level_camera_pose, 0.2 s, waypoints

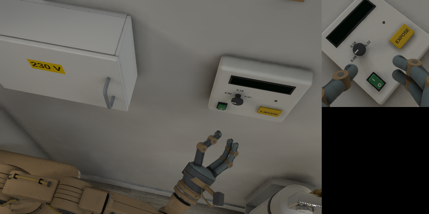R 141 756 264, 58 -39 72, 67 72 -14, 39, tips 0 -28 122, 10 26 123, -10 26 123. Camera 2108, 0 91 42, 100 0 0
R535689316558461572567572486039t500500500i500500500m500500500

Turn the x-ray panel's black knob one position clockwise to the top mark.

R535684316558461571567573486040
